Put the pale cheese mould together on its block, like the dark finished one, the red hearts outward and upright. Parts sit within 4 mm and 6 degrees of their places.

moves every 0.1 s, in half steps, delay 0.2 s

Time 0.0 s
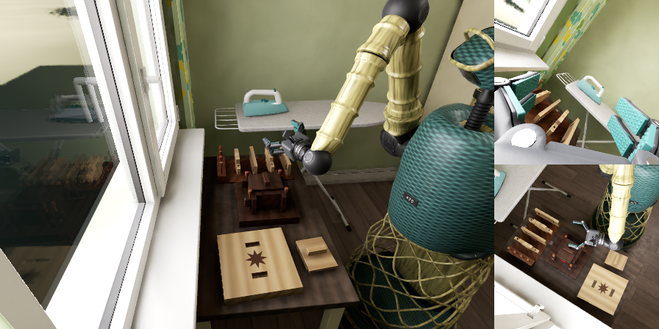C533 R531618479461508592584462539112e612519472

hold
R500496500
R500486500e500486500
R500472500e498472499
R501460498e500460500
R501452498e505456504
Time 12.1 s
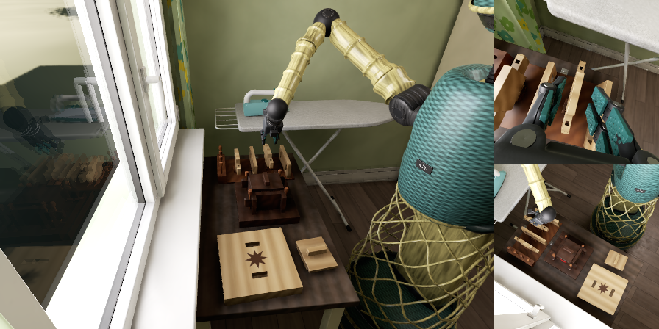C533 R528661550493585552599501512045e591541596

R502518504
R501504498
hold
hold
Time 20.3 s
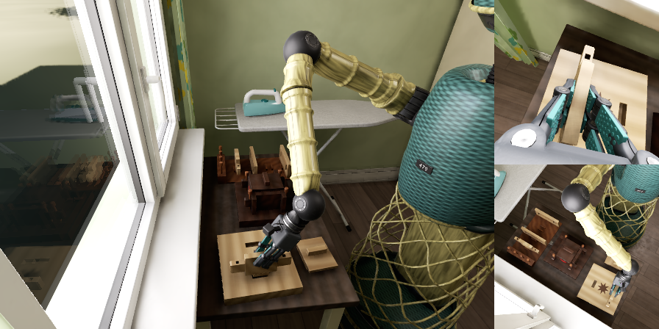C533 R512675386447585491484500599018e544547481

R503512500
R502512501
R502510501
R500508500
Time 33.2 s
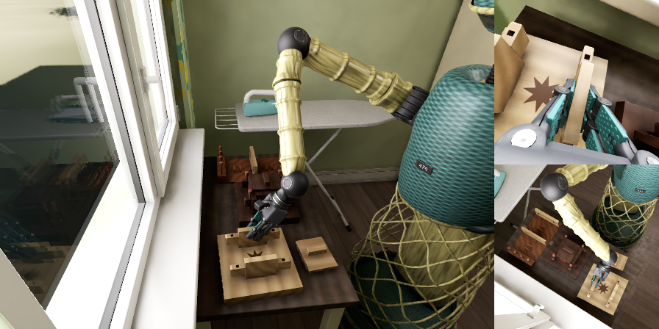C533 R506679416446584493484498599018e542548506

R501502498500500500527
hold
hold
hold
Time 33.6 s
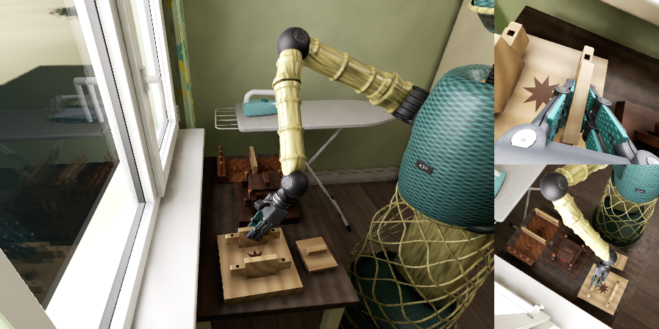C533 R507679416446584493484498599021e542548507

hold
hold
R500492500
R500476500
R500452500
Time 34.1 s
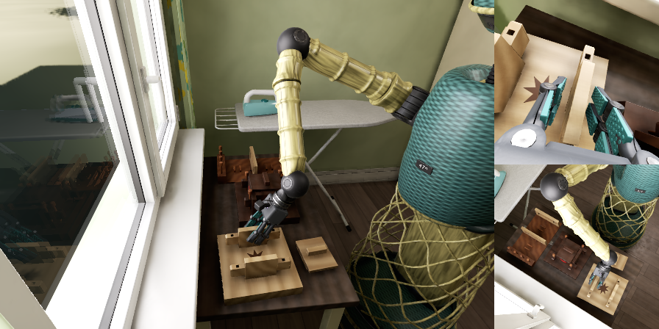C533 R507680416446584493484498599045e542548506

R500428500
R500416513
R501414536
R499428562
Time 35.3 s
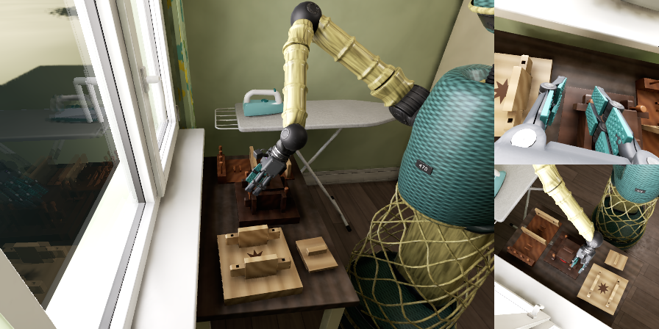C533 R507654452445584505508499600045e557531542

R503504610502550501500
R503502610502550501500
R501502608502550501500
R503502610502550501500
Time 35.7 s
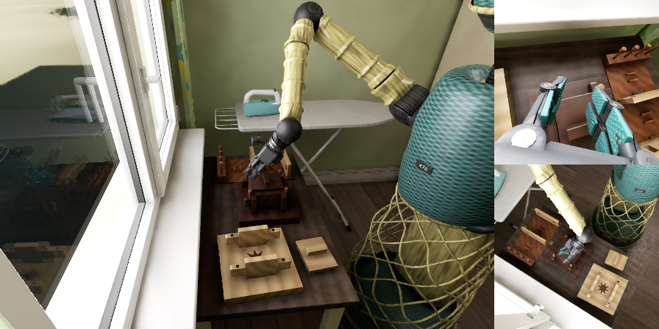C533 R507654477450583523542500591045e562532554

R503504610503550500500
R503504610503550500500
R501502608503550502500
R503502610503550502500
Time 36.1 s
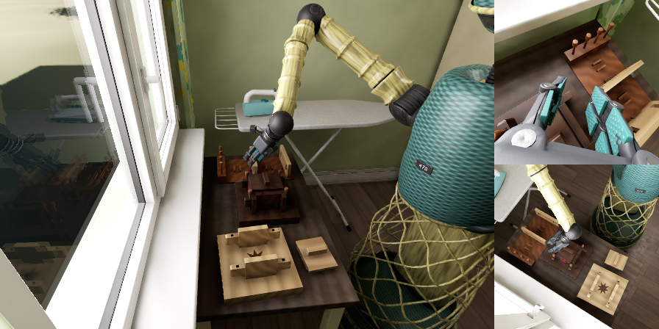C533 R508655501462584539572500569045e567535567

R503502610504550501500
R502510607503546500500
R500522603503544500500
R502540591504536501500
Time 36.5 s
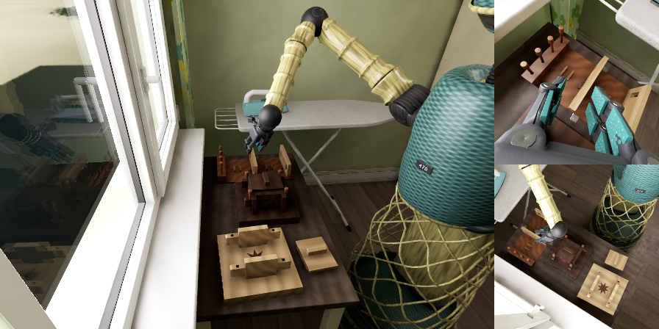C533 R509656525478583551592501539045e574538578

R500560573504526501500
R501564548502516501500
R502554524
R501532508502502501500
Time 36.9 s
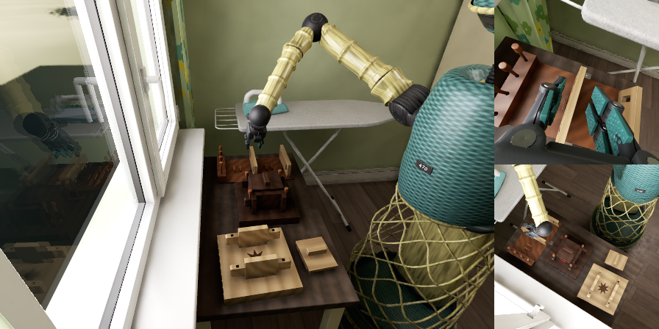C533 R509664544492582556599501513045e576545586

R501512498
hold
hold
hold
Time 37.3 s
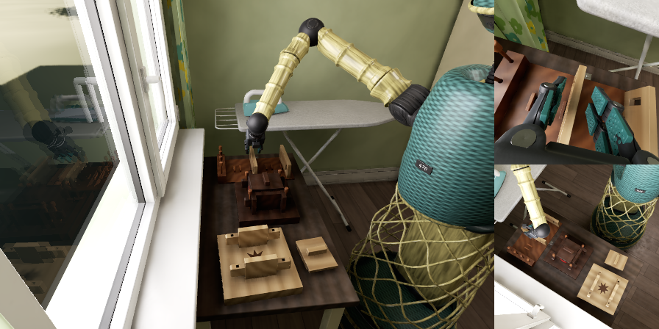C533 R509672548494582557600501510045e573549586

hold
hold
R501498498
R501498498
hold
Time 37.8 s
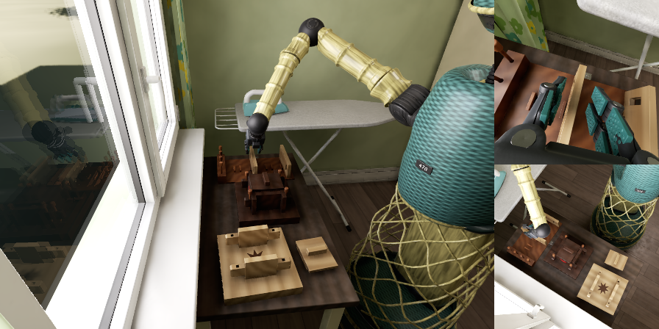C533 R509672548494582557600501510045e573549586

hold
R501514498
R501530498
R501546498
R502552501
R502544501500500500500
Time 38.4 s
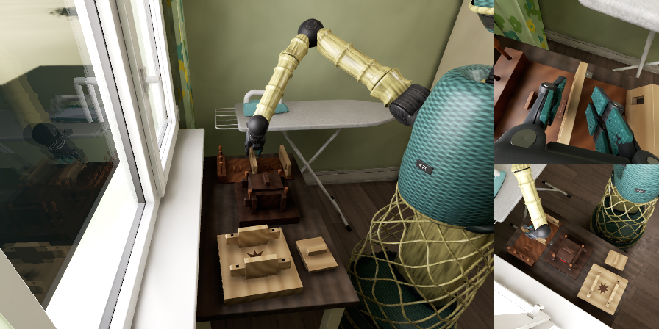C533 R509676547494582557600501510045e572550585

R501528498
R502512497
hold
hold
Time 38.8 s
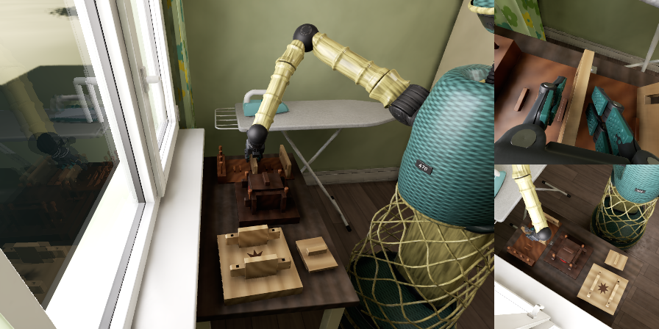C533 R509685548494582557600501510045e567554582

hold
R500500500500500500460
R500500500500500500460
R501498498500500500460
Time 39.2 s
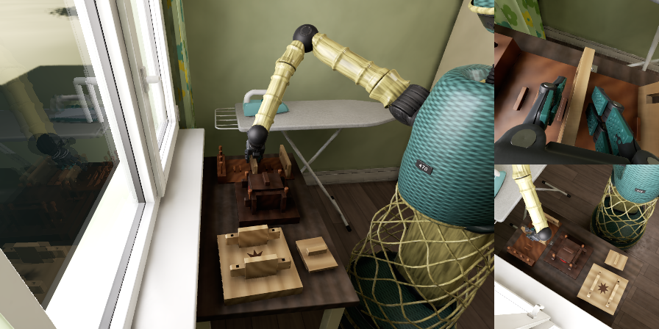C533 R510686547494582557600501510045e567555582

R501498498500500500476
hold
hold
R501496498
R501482498
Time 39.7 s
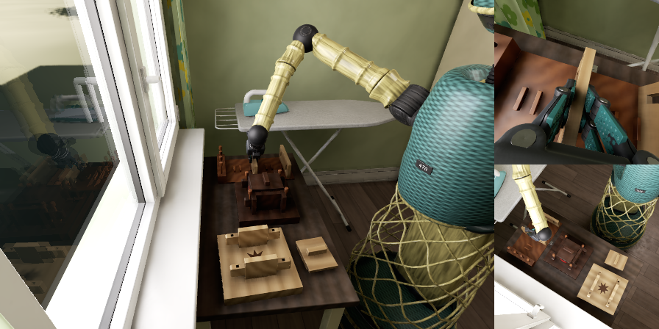C533 R510686547494582557600501510016e567555582

R500464500
R500440500
R501418498500496500500
R500404497500488500500e546462525
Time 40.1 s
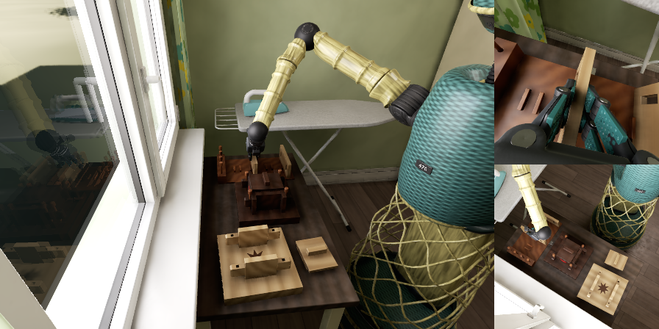C533 R510681548494582556600501510016e569553583

R498398493501480498500e550462527
R494398478503472500500
R493408460502466501500
R485428436500458500500
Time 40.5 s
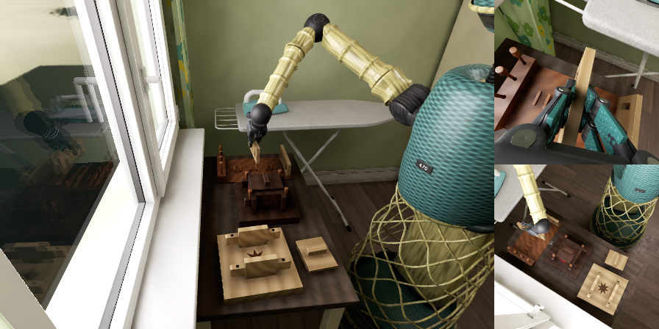C533 R509660546487583555598501522016e579545590

R481450418500452500500
R481472408500448500500
R481488406500448500500
R481494406499448502500
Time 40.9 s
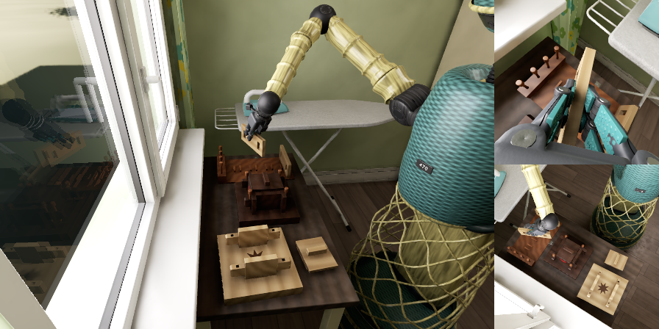C533 R506646531470582548585500552016e584537588

R481498406497446500500
R482498404497446500500
R482500404497446500500
R480500403497446500500
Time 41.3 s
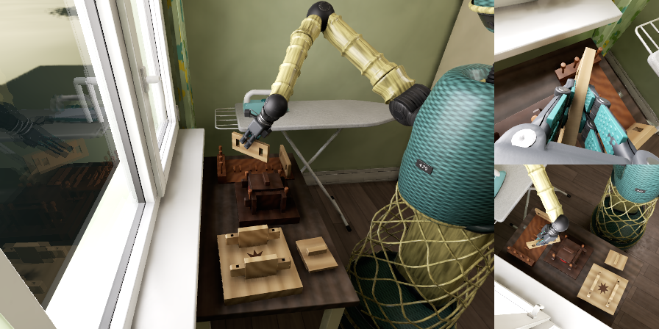C533 R501645511454582533558500581016e579533580

R482500404497446500500
R482500404497446500500
R482498404497446500500
R482498404497446500500
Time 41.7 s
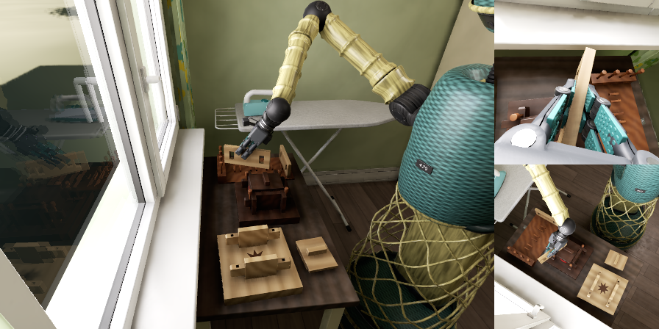C533 R497645490444582512521500598016e574532574

R481498406497446500500
R480498403497446500500
R482500404497448500500
R482498404499448502500
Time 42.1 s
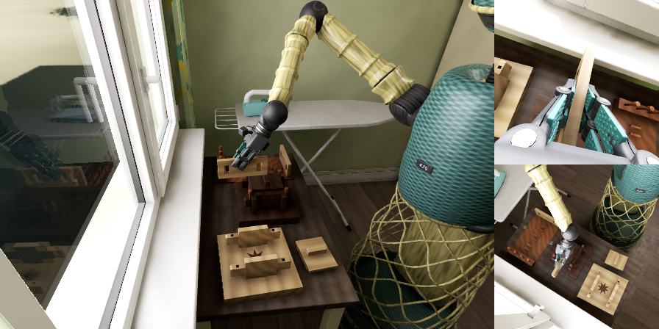C533 R493644469444582489481500598016e569532567

R484498405499446502500
R484498405497446500500
R482498407497448500500
R482498411497450500500e460546477
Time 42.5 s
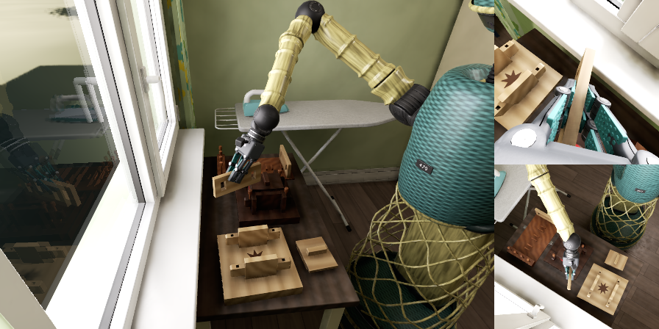C533 R489645448453582468444500583016e563531556

R482498414497452500500e451580498
R482500417497452500500
R483498412497450500500
R482500407497450500500
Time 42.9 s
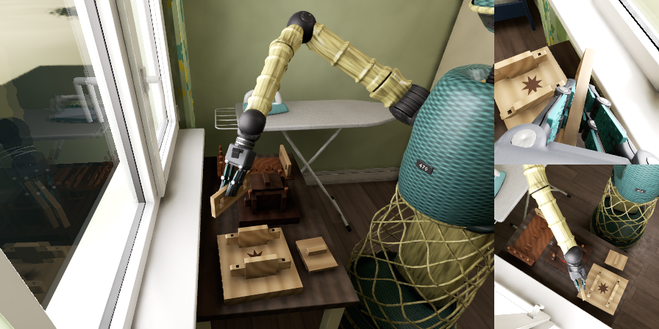C533 R485644428468582453417500556016e555540550

R482504407497448500500
R481518408496450499500
R483536410496452499500
R488560423497458500500
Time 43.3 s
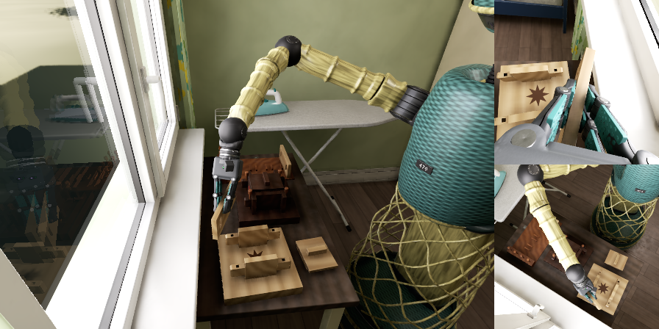C533 R481645408489582445402500520016e543560543

R492582444499468502500
R496592469499476502500
R498596489497484500500
R500582500497492500500
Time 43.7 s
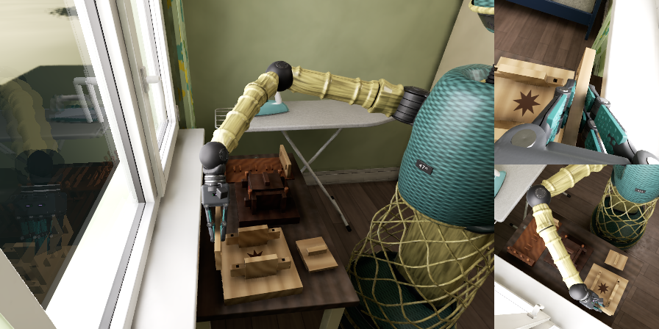C533 R479660393506582443400501490016e534580528

R500558503500496500500
R502530501
hold
hold
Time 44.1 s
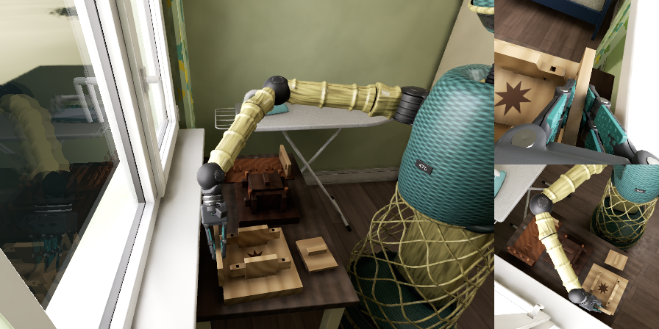C533 R479676393510581443401501484016e532593525

R500498500
hold
hold
R512506501503500502500
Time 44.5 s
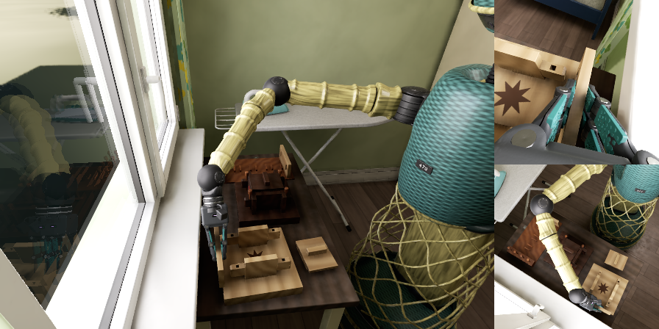C533 R479676392510582443401501484016e532594524

R523514502505500504500
R523512502
R516506502
R513502502
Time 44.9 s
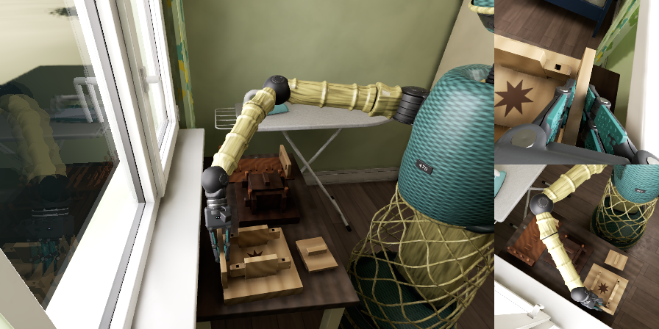C533 R482678393509583445401499484016e532593524

R513500502
R513498502
R516498502
R522498504
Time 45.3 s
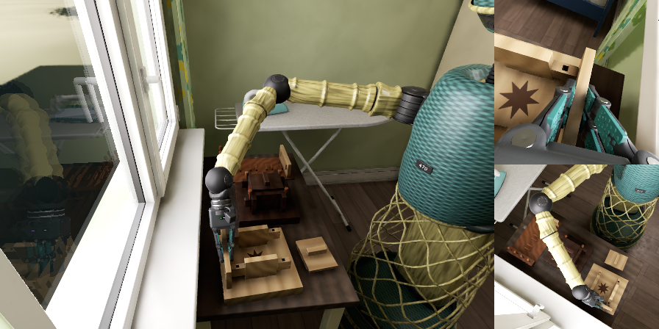C533 R485679393509583445401500484016e532592526

R526498505
R529498504
R529498504
R526498505
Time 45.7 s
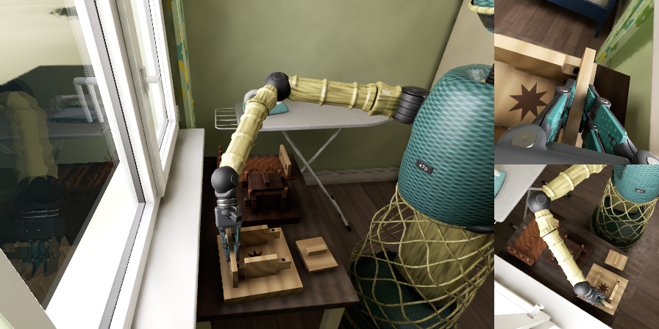C533 R489679394508583445401499484016e533591528

R520498503
R513498502
R509498502
hold
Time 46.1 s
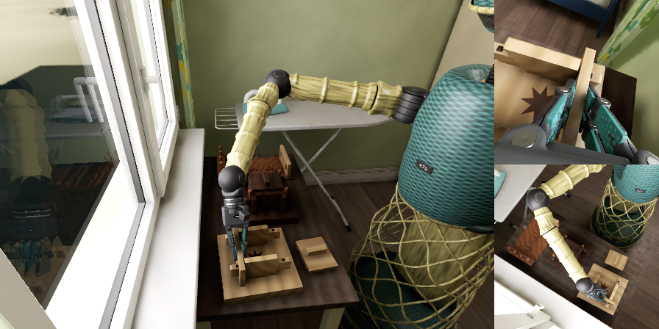C533 R494679395509583445401499484016e533589530

R503498500500500500500
hold
hold
R503500500500500500529
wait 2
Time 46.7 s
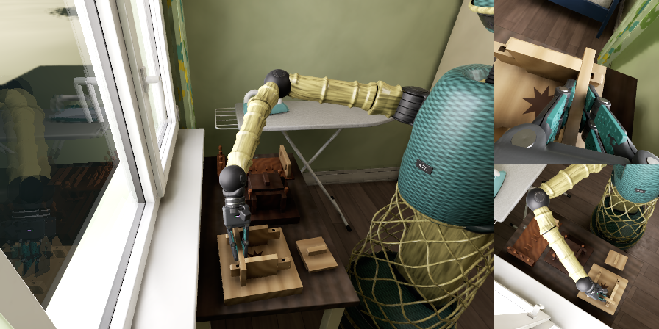C533 R495679395509583445401499483016e534589531

hold
R500492500
R500476500
R501454498
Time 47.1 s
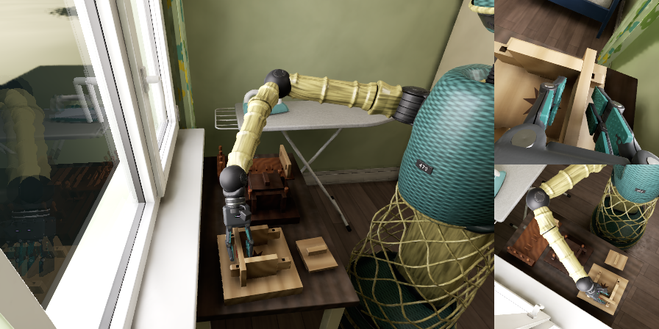C533 R495679395509583445401499483045e534589531

R503432500
R506420512
R512418531
R520432553
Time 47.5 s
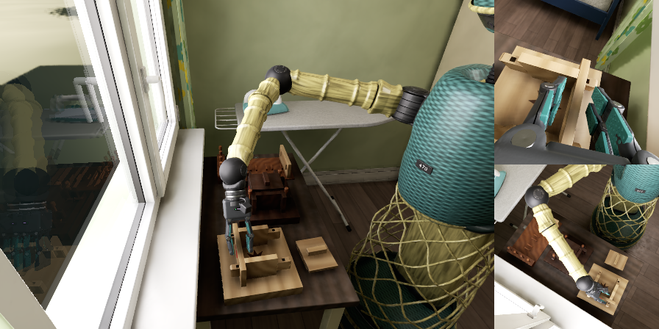C533 R495670395509583445401499483045e534584532

R526450575
R533472590501502498500
R536488595
R538498596
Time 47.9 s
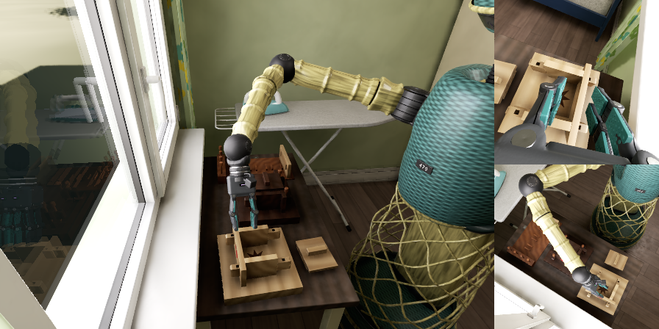C533 R499655406508583445401499484045e539576546

R535502596502500501500
R535504596
R538504596501500498500
R537504598
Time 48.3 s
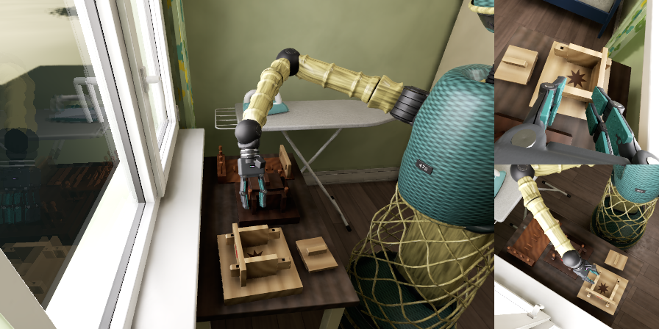C533 R507653427507583445401498485045e549576566

R535502596503502500500
R535502596
R538504596
R538504596501500498500
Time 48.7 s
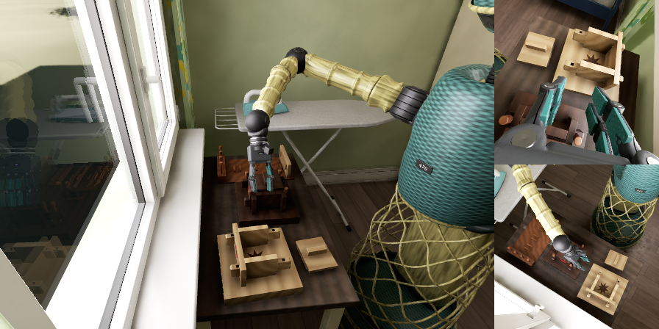C533 R515654449506583445401498486045e562579586

R535504596
R535502596501502498500
R537502598
R538504596503500500500
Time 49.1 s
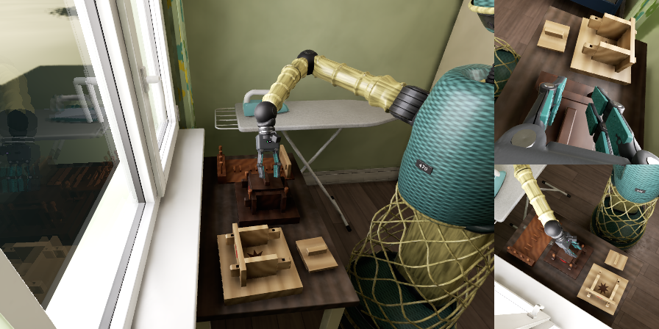C533 R523654470506583445401498487045e579586604

R535504596503500500500
R535504596
R535502596
R537504598504502498500
